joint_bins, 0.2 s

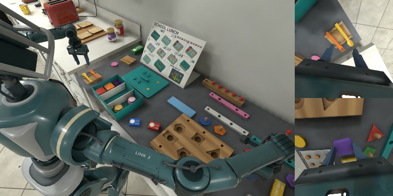R joints 107 85 -113 48 -85 86 -122, 320 -738 68, 1 -1 -100, 100 -10 1, 52. L joints 104 59 -100 101 97 -91 65, 459 299 127, 0 0 -100, -39 92 0, 58. Torso joints 374. Base. Camera -56 -522 730, 56 37 -74, 52 -85 -3

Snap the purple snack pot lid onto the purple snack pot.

142 140 141 167 109 148 146 100 128 128 128 128 128 128 128 135 128 128 128 128
